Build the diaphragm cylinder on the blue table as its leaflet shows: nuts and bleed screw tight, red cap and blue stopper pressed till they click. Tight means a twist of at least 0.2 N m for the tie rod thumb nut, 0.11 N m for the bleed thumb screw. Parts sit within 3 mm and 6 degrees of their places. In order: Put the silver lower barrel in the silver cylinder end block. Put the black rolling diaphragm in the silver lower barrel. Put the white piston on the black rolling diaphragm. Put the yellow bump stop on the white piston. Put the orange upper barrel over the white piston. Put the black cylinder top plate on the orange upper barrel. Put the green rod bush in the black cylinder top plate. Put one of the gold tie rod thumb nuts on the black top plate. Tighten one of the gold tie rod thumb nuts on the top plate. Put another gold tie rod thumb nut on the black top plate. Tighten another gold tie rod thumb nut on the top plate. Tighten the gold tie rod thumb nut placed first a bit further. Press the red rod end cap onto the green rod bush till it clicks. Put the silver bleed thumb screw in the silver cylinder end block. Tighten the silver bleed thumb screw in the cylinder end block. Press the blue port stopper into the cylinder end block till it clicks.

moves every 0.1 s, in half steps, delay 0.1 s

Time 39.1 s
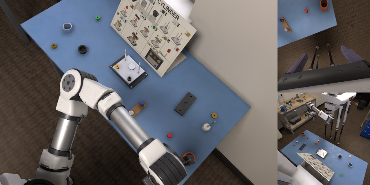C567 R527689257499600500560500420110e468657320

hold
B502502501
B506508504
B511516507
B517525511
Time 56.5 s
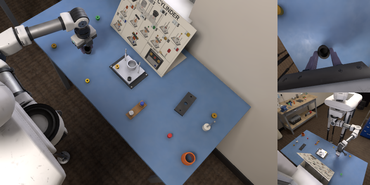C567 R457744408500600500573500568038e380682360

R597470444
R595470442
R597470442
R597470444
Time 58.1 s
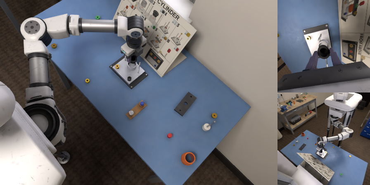C567 R512731390500600500573500569038e422673378

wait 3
R500516498498500500500
R500532498
R500538498
R500532500
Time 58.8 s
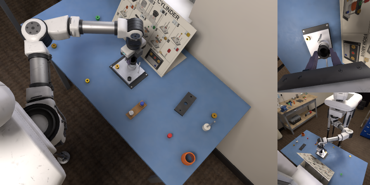C567 R512736390500600500573500569038e422675378

R498526500
R500522500
R500520500
R500518500
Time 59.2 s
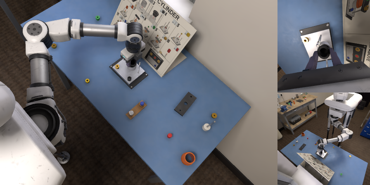C567 R512741390500600500573500569038e422678379

R500512500
hold
hold
hold
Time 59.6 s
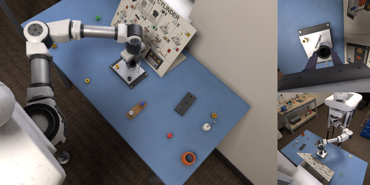C567 R512743390500600500573500568042e422679379

R500500500500500500515
hold
hold
hold
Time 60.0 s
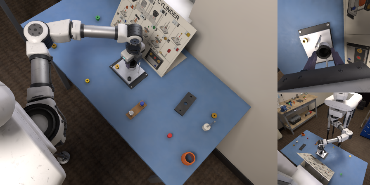C567 R512743390500600500573500568053e422679379

hold
hold
R506482494
R518466486
R543460465e540488505
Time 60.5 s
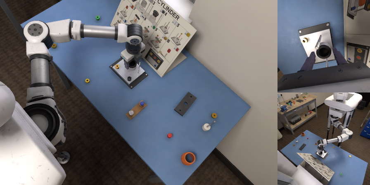C567 R512742389500600500573500569058e422678379

R567468442500498500497e562490507
R580476430
R582480428500500500500
R584480428
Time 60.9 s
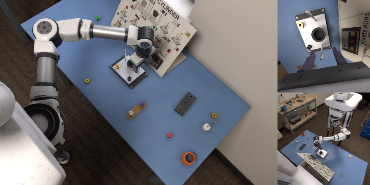C567 R524735379500600500572500569055e433675380

R584480426500500498497
R584480426
R584480426
R584482428498502500500
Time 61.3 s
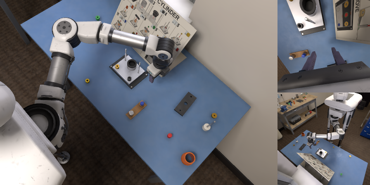C567 R541731364500600500572500569052e452672379

R584482428498502500497
R582482428
R582480426
R584480426
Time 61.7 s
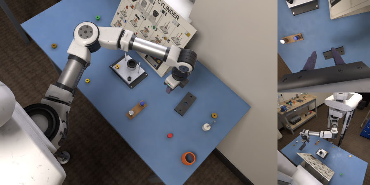C567 R559727349500600499573501569049e471670373

R584482428500500500496
R584482428
R582482428
R584480428
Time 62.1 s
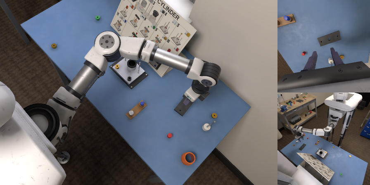C567 R576723335499600500573501569045e490669362

R584482428500500498497
R582486428
R576496434
R551512457
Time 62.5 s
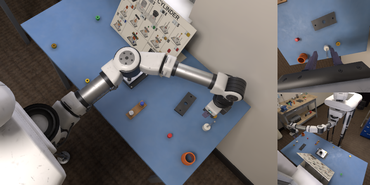C567 R593719320500600499573501569042e507669346

R524526481
R506524498
R502516500
hold
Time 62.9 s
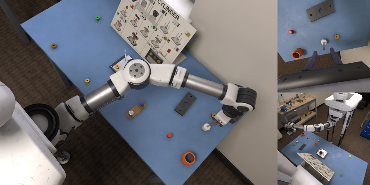C567 R600722314500600500573500569042e513671338

hold
hold
R500500500
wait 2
R502516500500500500479
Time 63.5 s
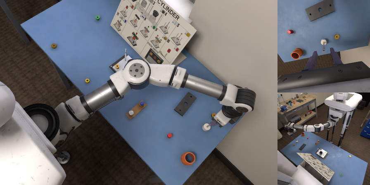C567 R601723313500600500573500569042e513672338

R502534500
R502544500
R502544500
R500542500
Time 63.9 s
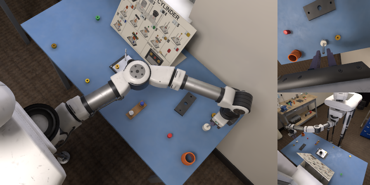C567 R601730313500600500573500568021e514674339

R500538500
R500522500
R500508500
hold
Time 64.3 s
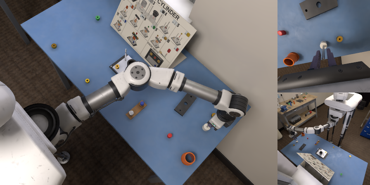C567 R601736314500600500573500569021e514678340

R500500500500500500479
hold
hold
hold
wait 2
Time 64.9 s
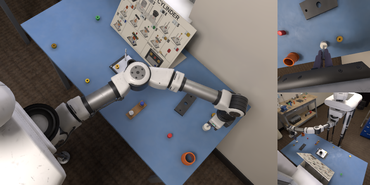C567 R601736314500600500573500569007e514678340

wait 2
R500474500
R496448504
R476426519
R455426539
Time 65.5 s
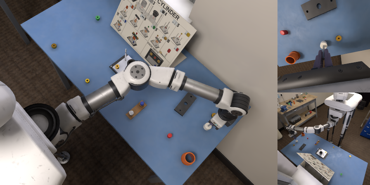C567 R601731314500600500573500568007e514676340

R433440558
R422460568
R414472574
R412476574
